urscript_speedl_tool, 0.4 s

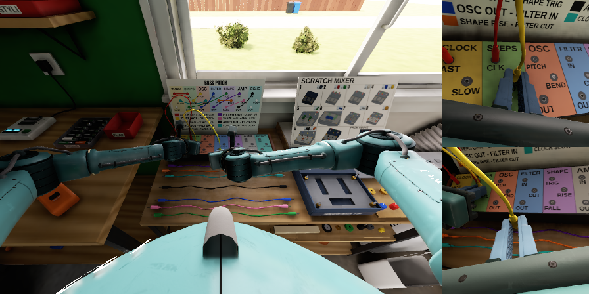R -1 424 380, -21 61 77, 96 0 26, 10. L -119 486 495, 20 60 77, 97 0 -25, 9. Base. Head 0 46. Camera 559, 0 72 70, 100 0 0

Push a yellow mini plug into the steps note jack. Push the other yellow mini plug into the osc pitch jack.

speedl(in_tool([0.000, 0.000, 0.000, 0.00, 0.00, 0.00]), a=5) # right
rq_move(254) # right
speedl(in_tool([-0.001, 0.000, -0.001, -0.01, 0.00, 0.00]), a=5) # left
rq_move(199) # left
set_base([0.000, 0.000, 0.000])
set_head([0.00, 0.00])
